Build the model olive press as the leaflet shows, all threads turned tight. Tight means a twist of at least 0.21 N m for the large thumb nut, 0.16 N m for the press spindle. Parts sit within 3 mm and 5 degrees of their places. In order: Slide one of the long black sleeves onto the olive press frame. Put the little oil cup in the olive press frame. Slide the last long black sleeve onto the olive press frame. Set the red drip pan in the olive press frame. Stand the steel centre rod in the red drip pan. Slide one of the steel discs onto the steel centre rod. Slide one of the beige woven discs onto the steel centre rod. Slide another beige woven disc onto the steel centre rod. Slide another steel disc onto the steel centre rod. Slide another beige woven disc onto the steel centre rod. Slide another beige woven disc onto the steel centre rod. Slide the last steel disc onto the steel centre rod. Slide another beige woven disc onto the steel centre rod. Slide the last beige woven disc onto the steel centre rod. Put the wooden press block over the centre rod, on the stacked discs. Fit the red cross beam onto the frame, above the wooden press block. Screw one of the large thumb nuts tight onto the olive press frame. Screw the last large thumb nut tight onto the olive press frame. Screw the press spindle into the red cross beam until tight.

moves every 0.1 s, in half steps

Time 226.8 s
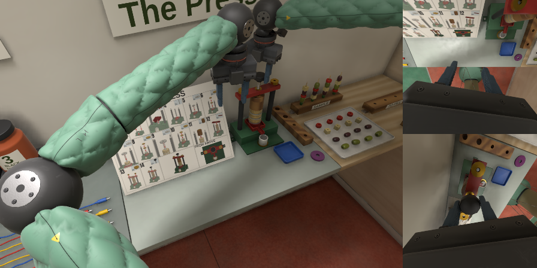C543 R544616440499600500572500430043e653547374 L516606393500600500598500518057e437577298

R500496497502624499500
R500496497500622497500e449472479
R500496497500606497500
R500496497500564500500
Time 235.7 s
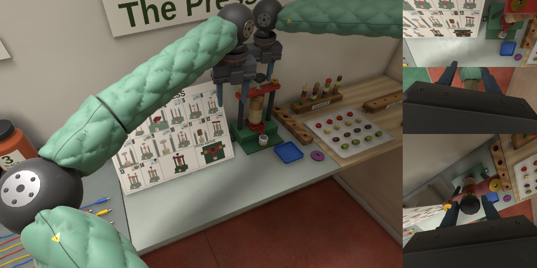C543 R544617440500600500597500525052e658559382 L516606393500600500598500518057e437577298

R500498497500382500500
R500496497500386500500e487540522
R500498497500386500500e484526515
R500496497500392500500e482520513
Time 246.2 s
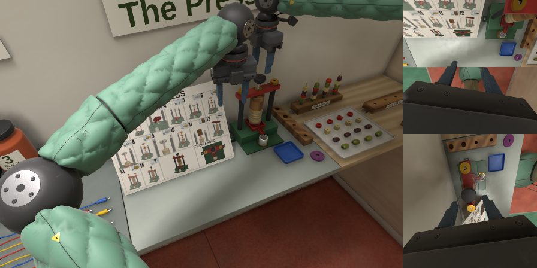C543 R544602439500600500548500412057e655549376 L516606393500600500598500518057e437577298

R530412427e525464471
R544450399e551470469
R550488387e563482474
R545514398e558496484
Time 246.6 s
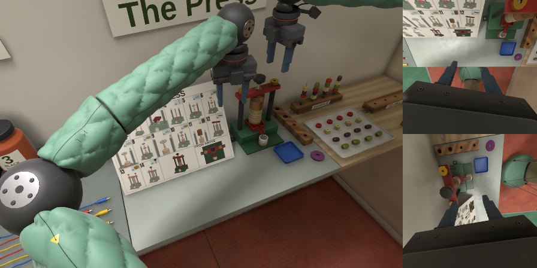C543 R553594419500600501548501412057e668541368 L516606393500600500598500518057e437577298

R534522422
R518526454
R506522478
R501514492
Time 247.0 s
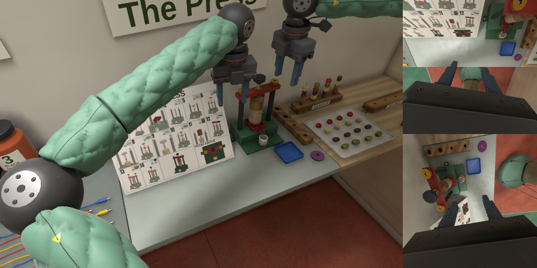C543 R557599411500600500548500412057e676541366 L516606393500600500598500518057e437577298

hold
hold
hold
hold
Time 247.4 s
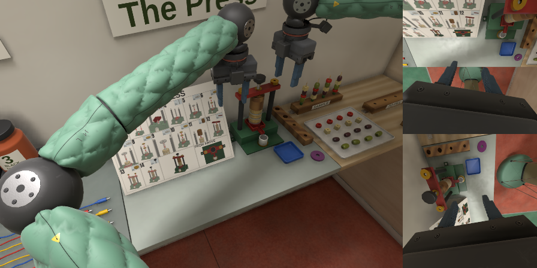C543 R557599410500600500548500412057e676541366 L516606393500600500598500518057e437577298

hold
hold
hold
hold
hold
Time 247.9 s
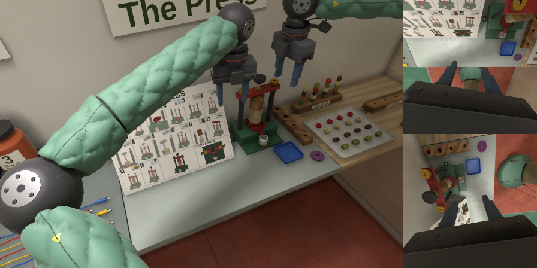C543 R557599411500600500548500412057e676541366 L516606393500600500598500518057e437577298

hold
hold
hold
hold
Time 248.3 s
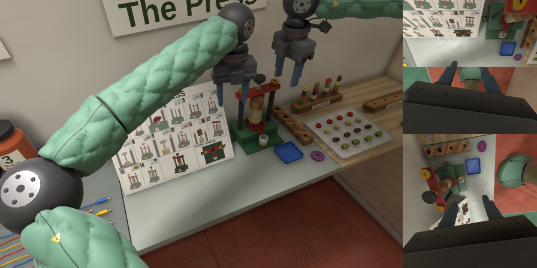C543 R557599411500600500548500412057e676541366 L516606393500600500598500518057e437577298

done
